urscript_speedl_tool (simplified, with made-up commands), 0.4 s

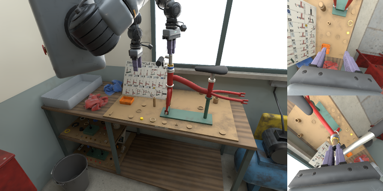R 144 240 899, 0 100 0, -75 0 -66, 11. L -59 351 969, 0 100 0, -33 0 -95, 56. Base. Camera 698, -3 50 86, 100 6 0

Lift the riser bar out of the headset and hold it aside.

right: speedl(in_tool([0.000, 0.000, 0.000, 0.00, -0.01, -1.95]), a=5)
right: rq_move(255)
left: speedl(in_tool([0.000, 0.000, 0.000, 0.00, 0.00, 0.00]), a=5)
left: rq_move(102)
set_base([0.000, 0.000, 0.000])
